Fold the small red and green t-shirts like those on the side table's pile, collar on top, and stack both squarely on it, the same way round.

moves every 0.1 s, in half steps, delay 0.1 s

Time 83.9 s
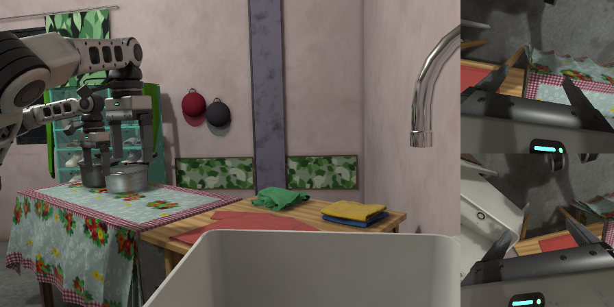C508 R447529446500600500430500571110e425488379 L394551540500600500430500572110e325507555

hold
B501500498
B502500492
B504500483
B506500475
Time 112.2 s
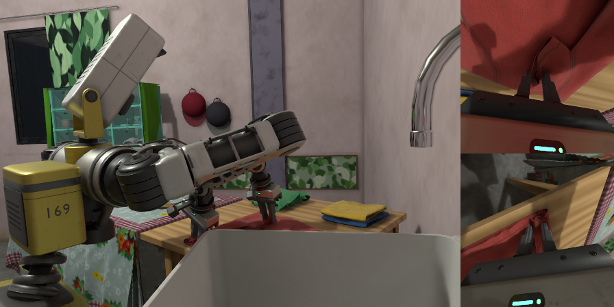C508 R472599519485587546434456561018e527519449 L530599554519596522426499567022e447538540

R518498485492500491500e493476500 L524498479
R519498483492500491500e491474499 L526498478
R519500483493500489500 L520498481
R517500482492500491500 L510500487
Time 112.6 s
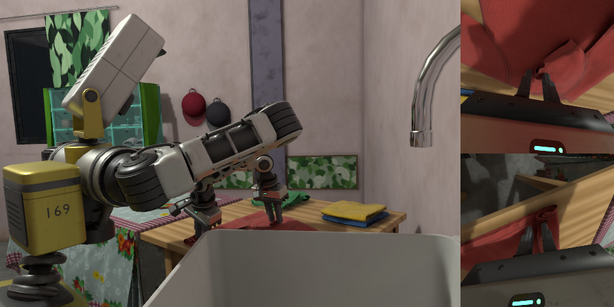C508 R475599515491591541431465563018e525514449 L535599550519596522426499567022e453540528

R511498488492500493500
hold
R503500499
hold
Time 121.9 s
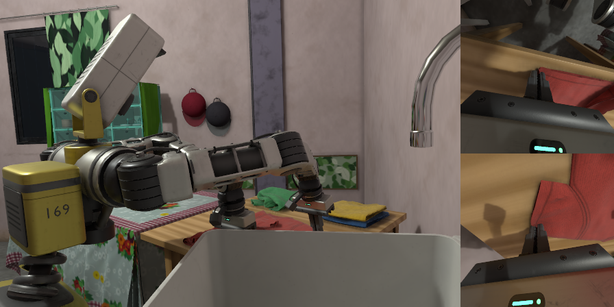C508 R563603525519596521427500568004e528530449 L502603489508599509427500568004e450532536

hold
L499506502
hold
L499508502
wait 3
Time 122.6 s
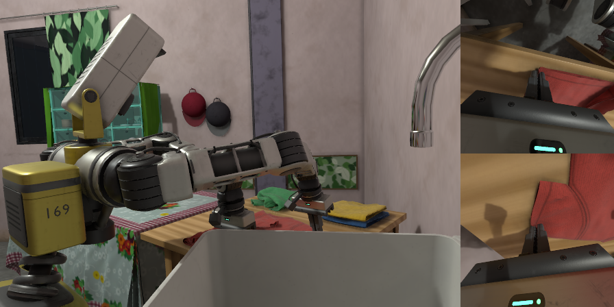C508 R563603525519596521427500568004e528530449 L501603489509599509427500568003e450532536

hold
hold
hold
hold
hold
R498512499
hold
R498510499
hold
hold
hold
hold
hold
R498512499
hold
hold
R498510499
hold
hold
hold
hold
hold
R498512499
hold
hold
R498510499
hold
hold
hold
hold
R498512499
hold
hold
R498510499
hold
hold
hold
hold
R498512499
hold
hold
R498510499
L500510500
hold
L499508502
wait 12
R497498501 L499504502498500499500
R497484501 L499498502498500496500
R495470504501500498500 L499490502496498495500
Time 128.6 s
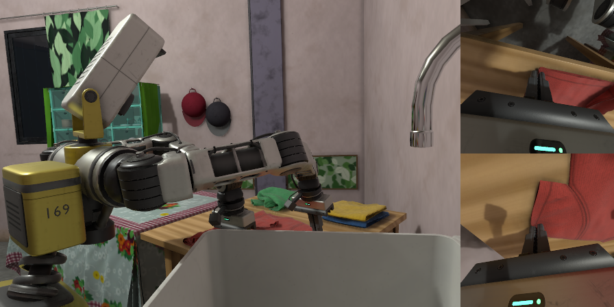C508 R563602525519596520427500568004e528529449 L501603489509599509427501568003e449532536

R494460506 L497484501495498493500
R490456510 L496482502493500492500
R484454516503498499500 L495482504493500492500
R477454519 L494480506493500492500
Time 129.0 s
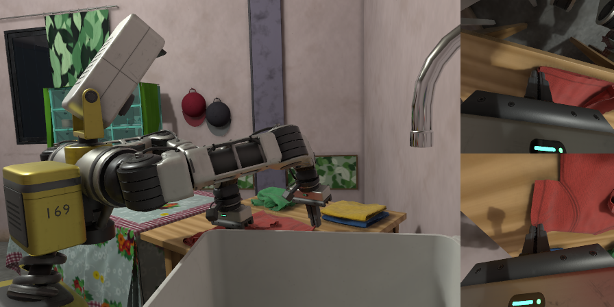C508 R562595527520596521427500568004e528525449 L501600490514599505427507568003e447531540

R477454519 L494482506493500492500
R485472514 L495488504
R494492506
R500502500
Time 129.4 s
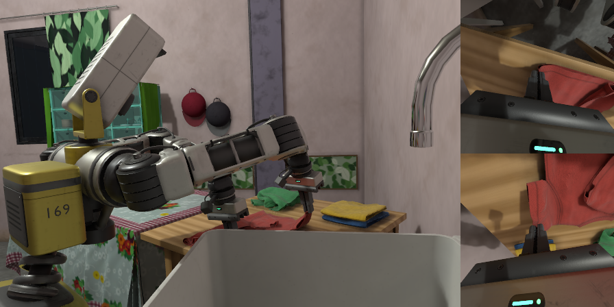C508 R557586530520595522426500568004e527521450 L500596491519598501427514567003e444529545

hold
R500500500501500498500
hold
hold
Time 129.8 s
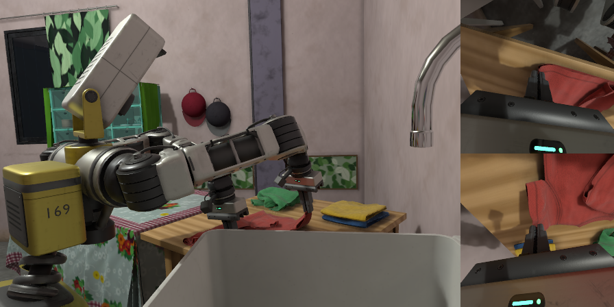C508 R557586531520595522426500568004e527521450 L500596491519598501427513567003e444529545

hold
R482482515 L495494504497500494500
R466464531501500498500 L490484510493500489500
R453456542 L486480513491498488500
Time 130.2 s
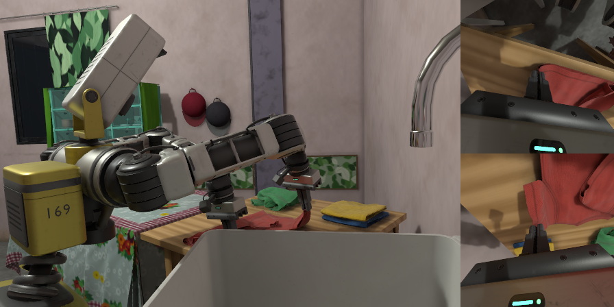C508 R555583533521595523426500568004e526520450 L499595491522598499428516567003e443529546

R451464545503500499500 L486484513492498491500
R449472549503500499500 L485490514493500489500
R446480550 L484492516491500488500
R443490550502500497500e469488542 L482496515491500488500e467498534
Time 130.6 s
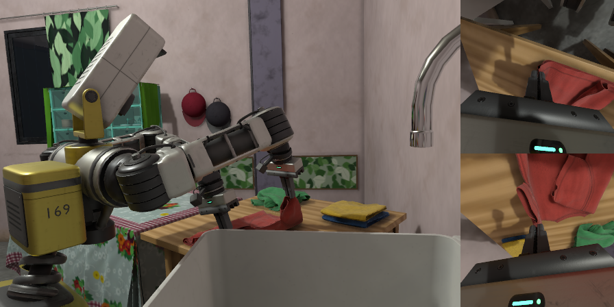C508 R544576543522595524426500568004e522516458 L496592494530595494429527565003e437528554

R445500551e467494546 L483498513491500488500
R447508548504500498500e472502541 L485502514491498488500
R450516547e472508537 L485506514492498491500
R455526541503500499500 L486510513493500489500
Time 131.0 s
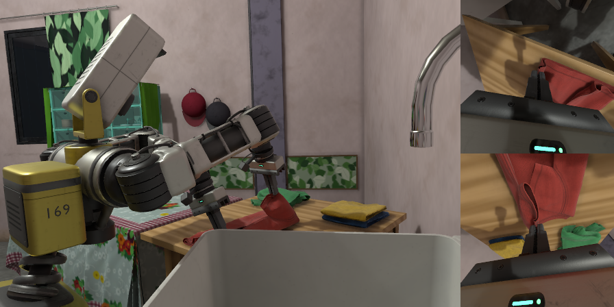C508 R532576554523594526426500568004e515515467 L492592498539591487431538562003e430529561

R460532537 L489512512493500489500
R466536531501500498500 L490516510493500489500
R471538527502498497500 L491516508492500491500
R476540521 L493516505493500492500
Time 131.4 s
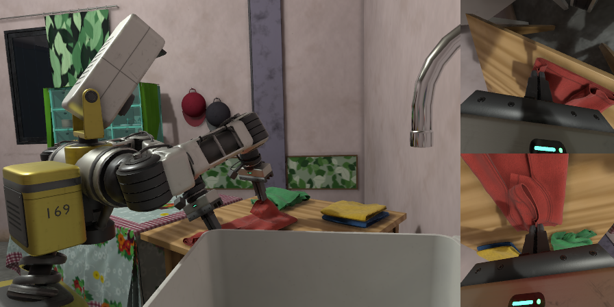C508 R524583561524593526426500568004e510519475 L490595500546587482435546560003e423533566

R482542515503500499500 L495516504493498492500
R489540512 L498516503493498492500
R493538508501500498500 L497516501495500493500
R495534504501500498500 L497516501497500494500
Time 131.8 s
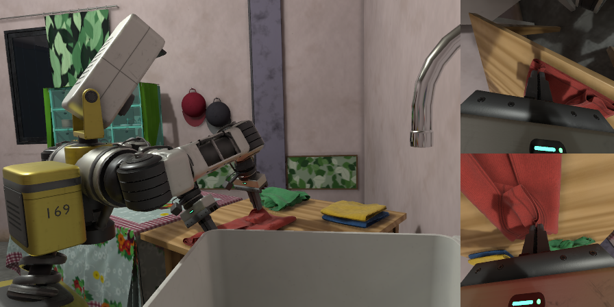C508 R521592565525593528426500568004e507524479 L489598501551583478437553557003e419538569

R496530502 L499512502497500494500
R499518502 L500506500
L500502500498500499500
hold
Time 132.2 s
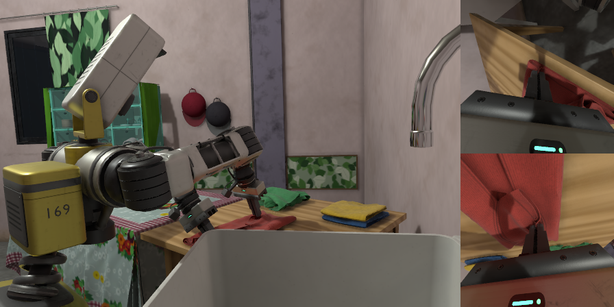C508 R520597565526593528426500568004e506528480 L488600501554581477439556556003e416541570

hold
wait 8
R500498500500500500505 L500498500500500500510
R500498500500500500510 L500494500500500500509
R499498502 L499492502
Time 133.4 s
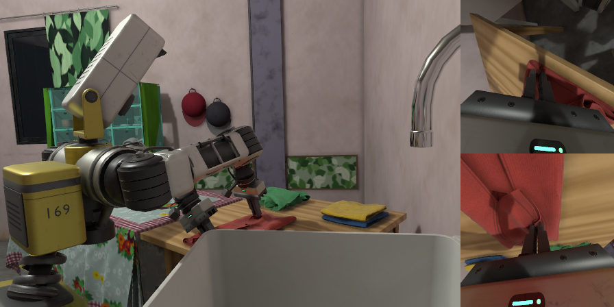C508 R520597565526593528426500568007e507527480 L488600501554581477439556556013e416541570

R497498501500500500506 L498494503500500500505
R496500502 L498496503
R498500503 L496496502502500501500
R494500506501500498500 L495498504503500506500
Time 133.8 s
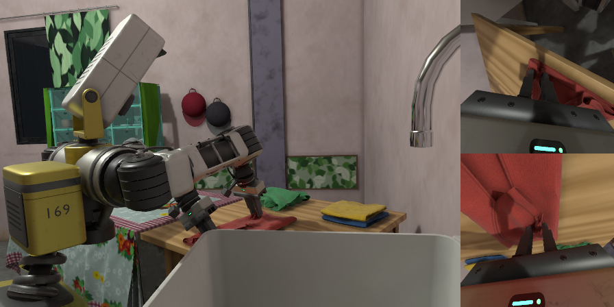C508 R520597565526592528426500568020e506527480 L488599501554581477439556556017e416540571

R491500508504500498500 L492500507507502511500
R486500513504500498500 L487500511509502512500
R484500516504502498500 L484500516510502515500
R481500517504502498500 L480500519510502515500e504466498
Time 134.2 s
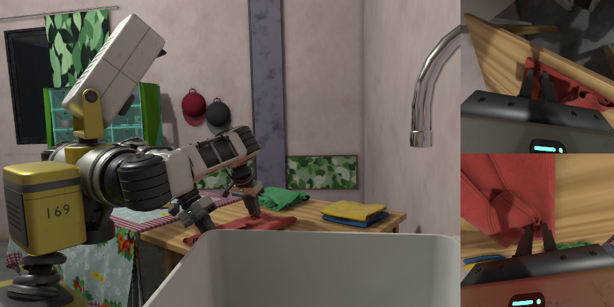C508 R518597567527592530426500568020e505527481 L486599503548585480436550559017e417537570

R482500515502502497500 L480500519508502514500
R486500513502500497500 L481500517508502514500
R491498508504502498503 L483498518508504514503
R496488502503508502500 L485488514508510509500
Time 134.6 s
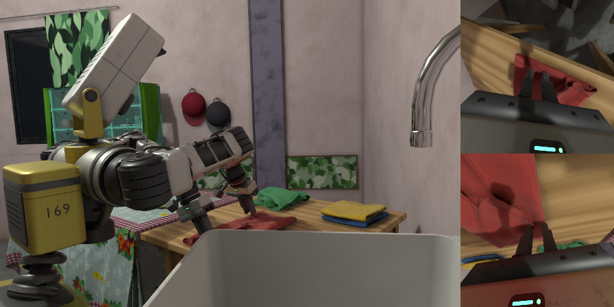C508 R514597570529590531427500568020e501528484 L482599507538591485432539563017e417531570

R498474499501512505500 L486476513507514504504
R499460495502516508500 L486464513505518503500
R499450490502516508500 L489456512503518502503
R497452489502516508500 L489458512503518502500
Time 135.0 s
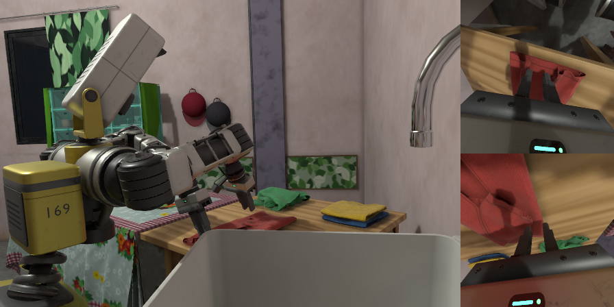C508 R513592570529591530433497574023e501525484 L479594510533594487437532571022e415527571

R494462490502514508503 L487468511505518503500
R499478495500510504500 L492480507
R502492497499504502500
L502500501
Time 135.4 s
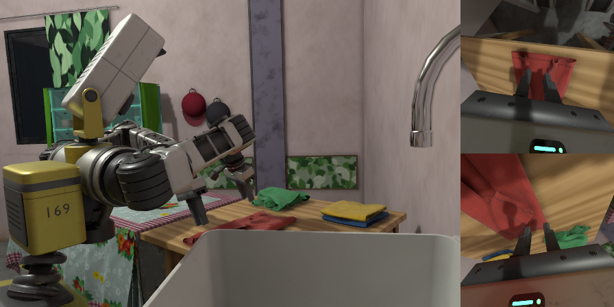C508 R513583568528592529441492581026e502520482 L477587512530594486446529579025e411523572

hold
hold
hold
R500496488500512507500 L492498507502514501500
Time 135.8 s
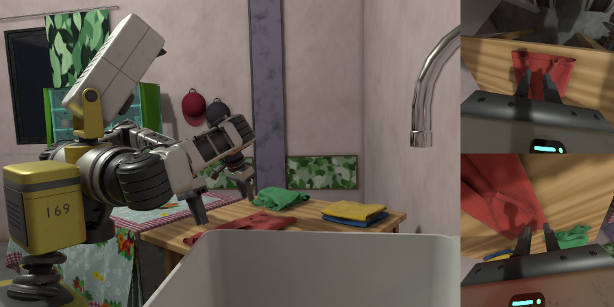C508 R513583568527592528441492581026e502520482 L477587512530594486445529579025e411523571

R502492473501524514500 L482494515504526500500
R505488459500528516500 L476494518507530500500
R509490448500528516500 L474494522507530500503
R511490437500530516500 L471494522507530500500e464494510
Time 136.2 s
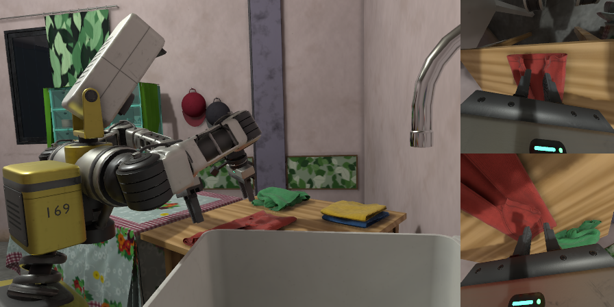C508 R513581562523594525457487589026e506518478 L473586515527595484461526588026e407523573

R512492431500530516503e539470444 L469494521505530499500e463494509
R512492424500528516500e539470440 L469496521505530499500
R511494421500528516500 L468498523507530500500
R509496420500528516500 L472498521507530500500
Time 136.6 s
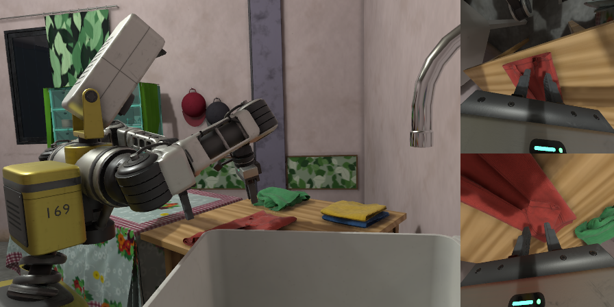C508 R516580546516596521479483596029e514512466 L466584520524595483482522596028e399523575

R507496421500528516500 L473496519506530501500
R499496426500530516500 L477498517506530501500
R493498432500530516500 L480498514507528500503
R487498442498528515500 L485500510507528500500
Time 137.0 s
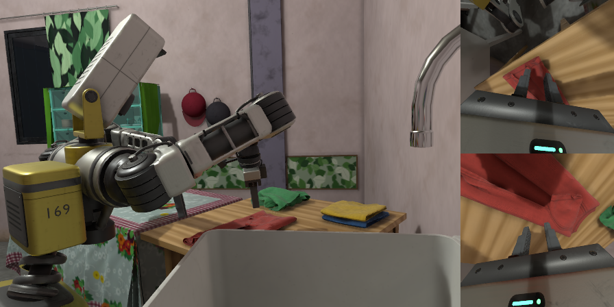C508 R516579529509598519503481598029e522509451 L461584524521596482504517598028e392524577

R481500450498528515503 L492500507507530500500
R473502459499526513500e504488470 L496502502507528500500
R468504463497524512500 L500502500507526500500
R465506464496524511500 L503504499506524501500
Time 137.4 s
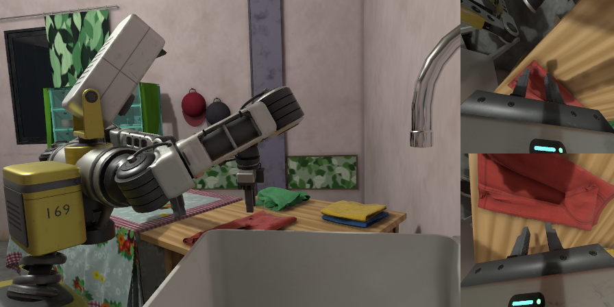C508 R510579518502599517527483595032e525506441 L459584525517597484527511596031e392524577

R465510464494524510500 L504506498506524501500
R465514464494524510500 L504508493507524500500e518494497
R464516463497524510500 L507508492507524500500
R462518462497524510500 L508510493507524500500
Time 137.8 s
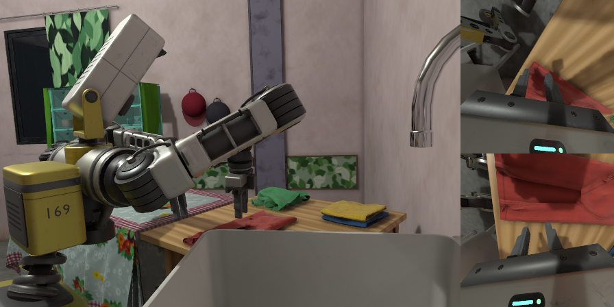C508 R504581511497599514543489590032e525505438 L460585525515598485542507590031e394524576

R462520462496524511500 L509512492507524500503
R462522462496522511500 L511512488505524499500
R462524462497522510503e501498487 L515512486504524500500
R460526461497524510500e499496490 L519514483507524500500
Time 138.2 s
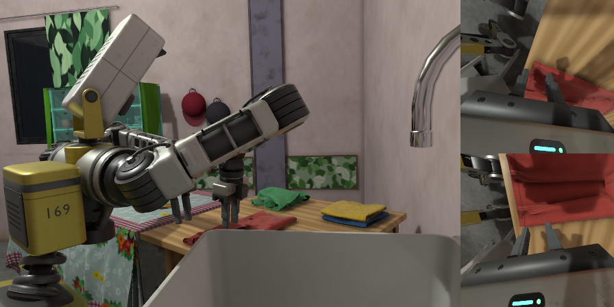C508 R495586503492599512559495581034e526506434 L462588522512598487558503581034e400524575

R464524463497522510500 L519514483507524500500
R477516475496514507500 L511508488
L504504498500504500500
hold
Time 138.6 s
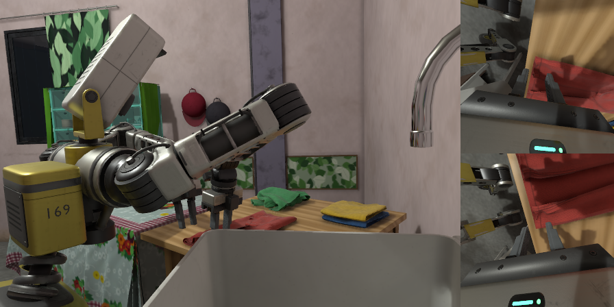C508 R489590497488599511569500572035e526506432 L465590519511599490568500573034e407525574

L500500500
R500502500 L500502500
R500514500503500499500 L500512500503500499500
R500526500504500498500 L500526500504500498500
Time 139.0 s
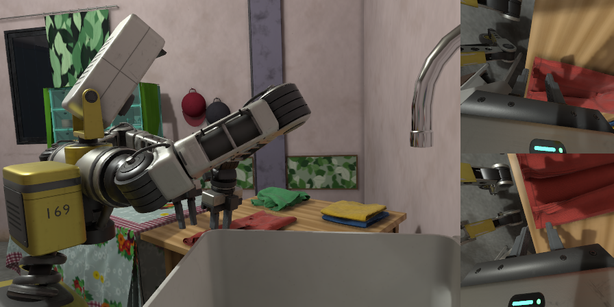C508 R489590497488599511569500573035e526506432 L465591520511599490568500573034e407525574

R500530500504500498500 L503530499504500498500
R500528500502500497500 L502528501502500497500
R500524500502500497500 L500524500502500497500
R500520500504500498500e505514503 L500520500504500498500
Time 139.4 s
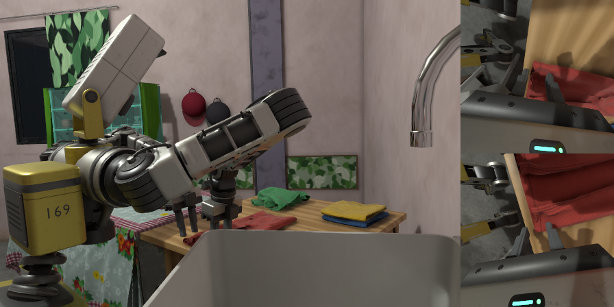C508 R489597496490599513569497572035e527508434 L466597520513599492568497573034e408528574

R500516500e507520500 L501516498
R500514500e509520501 L500516500e502500497
R500512500e506514501 L499514502
R500510500 L502508501
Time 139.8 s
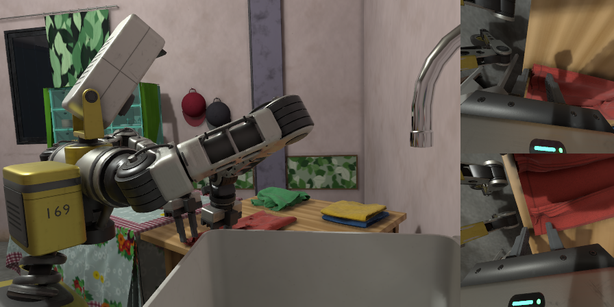C508 R489600497491598515569495572035e528512435 L466601520514599493568495573034e409529573

hold
L500502500
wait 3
R500502500 L498502499
R500506500 L500504500
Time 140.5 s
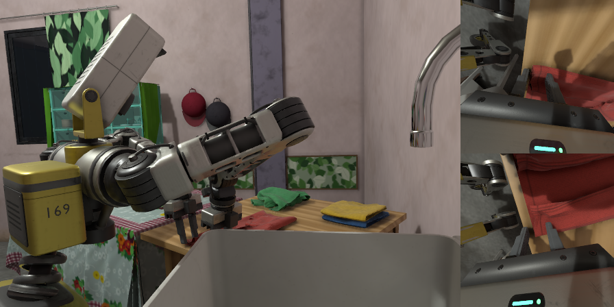C508 R489601497491598515569495572035e528512435 L466601520514599493569495573034e409529573

R500508500 L500506500
R500506500 L500506500
R500506500 L500506500
R500506500 L500506500
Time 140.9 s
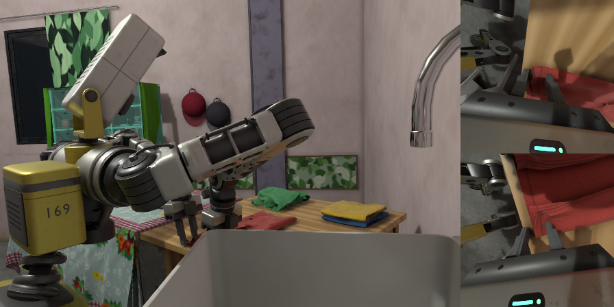C508 R489602497491598515569495572035e529513436 L466602520514599493568495573034e409530573

R500506500 L500506500
R500506500 L500508500
hold
R501506498
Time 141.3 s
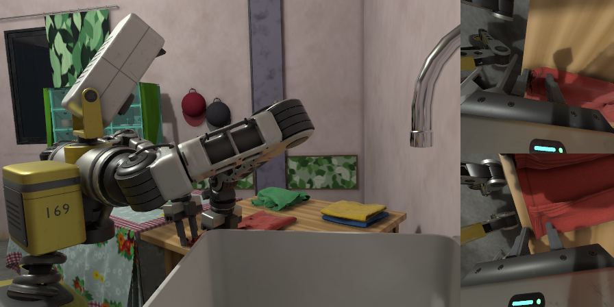C508 R489603497491598515569495572035e529513436 L466603520514599494568495573034e409530573

L500506500
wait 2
R502506501
R503506502 L501506503
R505506503500500500494 L504506505498500499495
R504506505 L504506505
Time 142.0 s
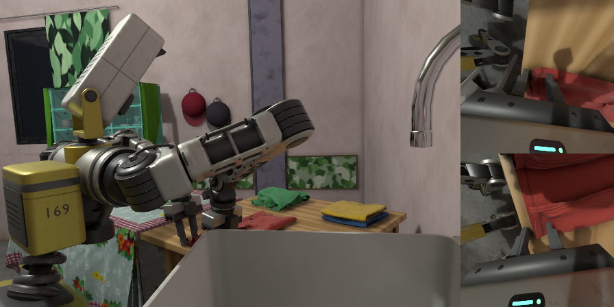C508 R489603497491598515569495572034e529513436 L466603520514599494569495573034e409530573

R504506505497500501495 L504506505499500502495
R505506503 L504506505
R505506503499500502496 L504506505499500502495
R505506503500500500500 L505506507
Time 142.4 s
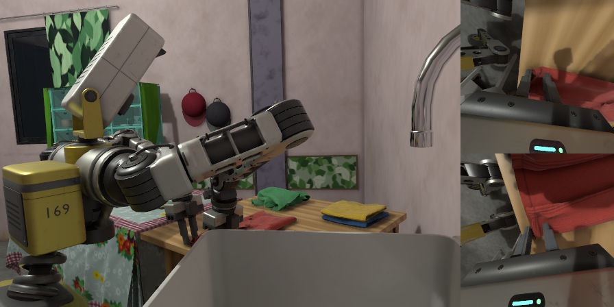C508 R490603498492598515569495572020e529513436 L467603521515599494569494573019e409530573

R504506505500500500495 L505508507499500502495
R506508506 L505508507
R506508506497500501493 L503508506500500500493
R505506503497500501493 L504508505500500500493
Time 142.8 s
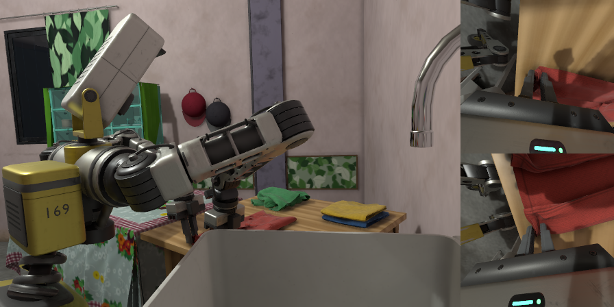C508 R491603499492598516569494572005e529514436 L468603522515599494569495572006e409530573

L501508503
hold
R503508499
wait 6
R502506501 L501506503
hold
L501508503
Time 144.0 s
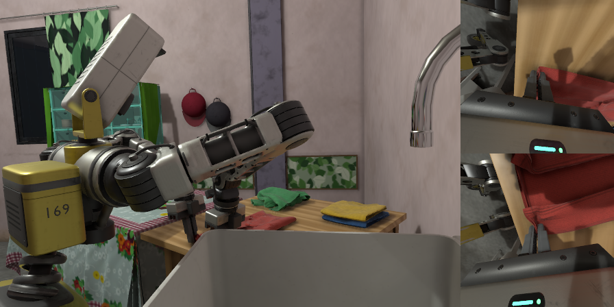C508 R491603499491598515569495572005e529514437 L468603522515599493569495572005e409530573

R501508498
hold
hold
hold
R501506498
hold
hold
hold
R503508499
hold
hold
hold
hold
hold
hold
R501506498
hold
hold
R501508498
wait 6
R501506498
hold
hold
R503508499
hold
hold
hold
hold
R501506498
hold
hold
R503508499
hold
hold
hold
R502494501501500498500 L501496503500498500500
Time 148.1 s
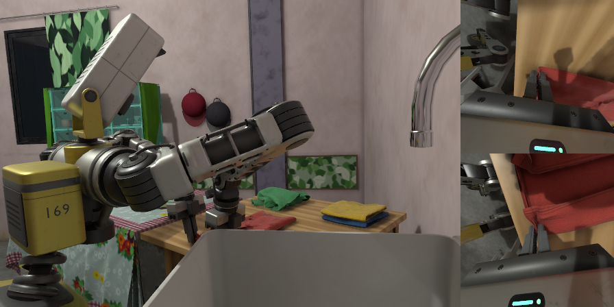C508 R491603499491598515569495572005e529514437 L468603522515599493569495572005e409531573

R502482501 L502482504503498499500
R503472502504500498495 L502470504504500498495
R505464503505500496500 L502464504502500497500
R506460506503500495500 L506462506503500495500
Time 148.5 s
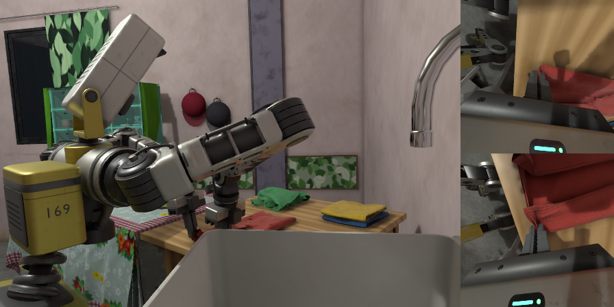C508 R492598499493598517569492572004e528512435 L468598523516599495568493573003e409529573

R507460508503500495500 L508460509505500496500
R512458511505500496500 L512456511505500496500
R514454515505500496500 L514454515505500496500
R517454519505500496500 L517454519505500496500
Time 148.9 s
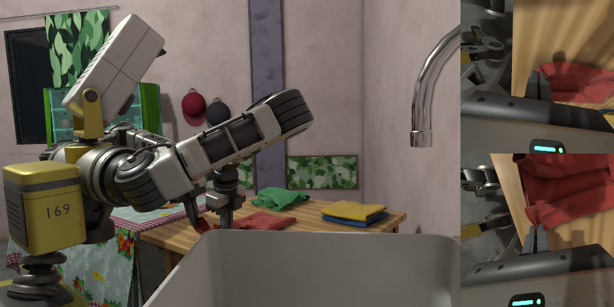C508 R494589502496598520568488572004e527508432 L471589525519598498568488572003e407524573

R519452523506500494500 L521452524507500495500
R526452527506500494500e491482495 L524452526507500495500
R529452530506500494500e490480497 L529454530506500494500e497474494
R533454535506500494500e492486502 L533454535506500494500
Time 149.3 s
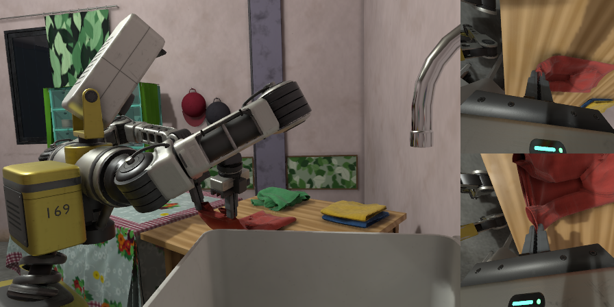C508 R499579507500597524568483571004e526505430 L475579530523597502568483572003e406519573

R537456540507500495500e494490506 L535456539506500494500
R540460544507500495500 L540458544506500494500
R542462547507500492500 L544462548508500493500
R547466550507500492500 L545468549508500493500
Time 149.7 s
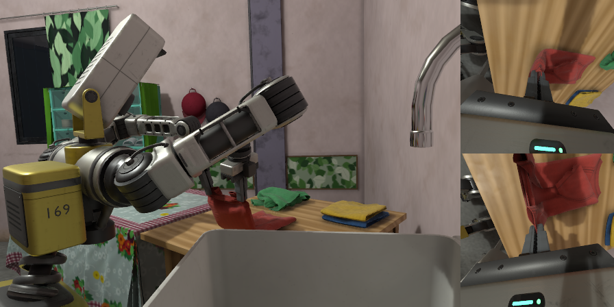C508 R507569515504596528567477571004e524502431 L483569539527596506567477571003e406515571

R546474548507500492500 L545472547507500492500
R529486530 L529484530
L509496512
hold
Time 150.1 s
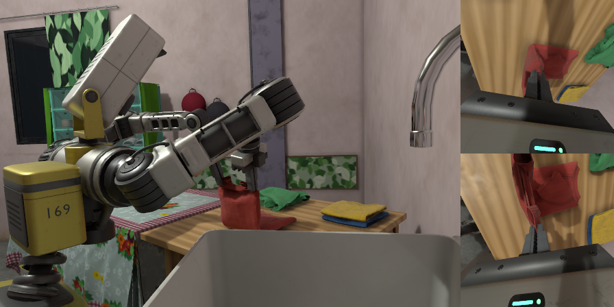C508 R515564524507595531566472570004e524502436 L491564547530595509566472570003e408515570

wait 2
L500500500
R502500501 L502500501
R519494520504500498500 L519494520504500498500
R540488544506500497500 L539490541507500495500
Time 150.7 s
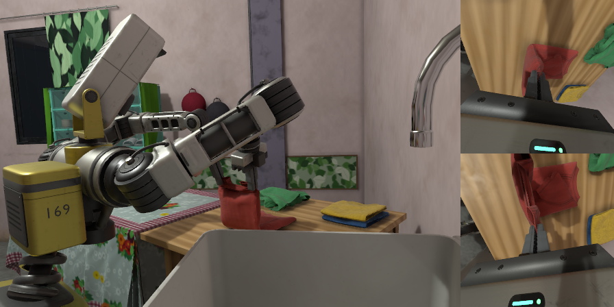C508 R516564525508594532566470570004e524503437 L492564548531595511566471569003e409515570

R551490555507500495500 L550490554506498494500e522498490
R553496556507500492500e494508538 L552496558507498492500e524500491
R551502555508500491500e493510540 L550500557508500493500
R550508554507500492500e494516538 L550508554508500493500
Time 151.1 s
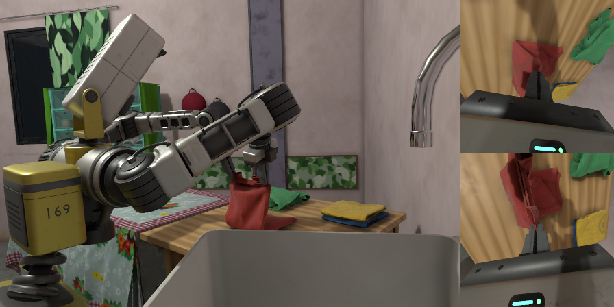C508 R526562536511593536564465568004e523505443 L502563559534593515564466569003e413515569

R549516551508500493500 L549516551507500492500
R545520549508500493500 L545520549507500492500
R541526545507500492500 L541526545508500493500
R539530541507500492500 L539530541508500493500
